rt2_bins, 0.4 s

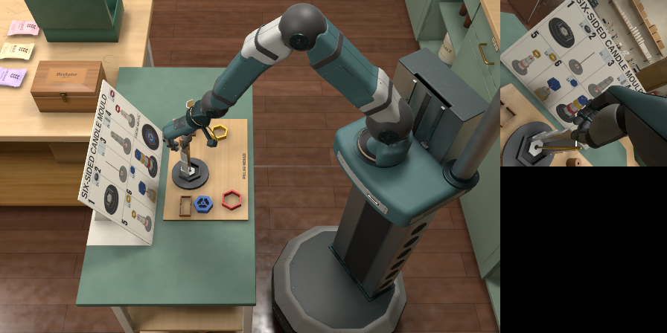R 474 -372 172, -8 -14 -99, 86 -50 0, 6, tips 15 36 125, 24 57 126, 6 58 126. Base. Camera 788 530 1418, -30 -48 -82, -86 51 2

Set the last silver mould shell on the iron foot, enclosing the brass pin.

0 129 129 149 128 128 128 237 128 128 128 128 128 128 128 128 128 128 128 128
